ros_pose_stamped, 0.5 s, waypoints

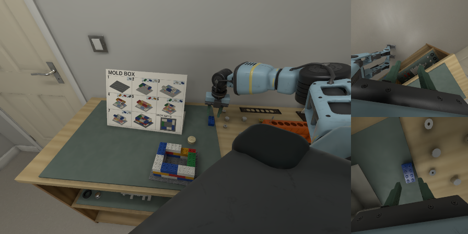R 456 -552 81, 1 0 -100, -74 -67 -1, 44. L 358 327 323, 0 0 -100, 100 -5 0, 46. Base. Head -37 42. Camera 125 -50 571, 59 -45 -67, -60 -80 0
right_pose: {position: {x: 0.4559, y: -0.5521, z: 0.0807}, orientation: {x: -0.914, y: 0.406, z: -0.005, w: 0.004}}
right_gripper: {position: 0.0443}
left_pose: {position: {x: 0.3579, y: 0.3267, z: 0.3235}, orientation: {x: -0.726, y: -0.687, z: -0.002, w: 0.000}}
left_gripper: {position: 0.0457}
base: {forward: 0.0000, left: 0.0000, turn_left: 0.000}
head: {pan: -0.644, tilt: 0.734}

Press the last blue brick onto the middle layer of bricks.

right_pose: {position: {x: 0.4555, y: -0.5507, z: 0.0296}, orientation: {x: -0.915, y: 0.402, z: -0.003, w: 0.004}}
left_pose: {position: {x: 0.3582, y: 0.3267, z: 0.3231}, orientation: {x: -0.726, y: -0.687, z: -0.002, w: 0.001}}
base: {forward: 0.0000, left: 0.0001, turn_left: 0.000}
head: {pan: -0.642, tilt: 0.734}
